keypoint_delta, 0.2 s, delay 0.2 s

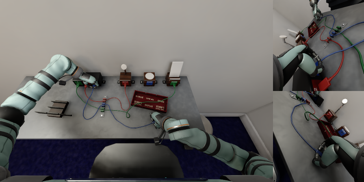R 91 559 160, -5 100 -5, -38 3 93, 4, tips 14 28 90, 15 51 90, 5 37 62. L -256 525 363, 0 100 0, -100 0 5, 0, tips 16 -31 91, 16 -43 92, 6 -38 53. Base. Head 0 50. Camera 556, 0 84 54, 100 0 0

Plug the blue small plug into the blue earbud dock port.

R500503499500500504503500495t503519488i504482489m500500497 L500500500t500488493i503512492m500500500 B500500500
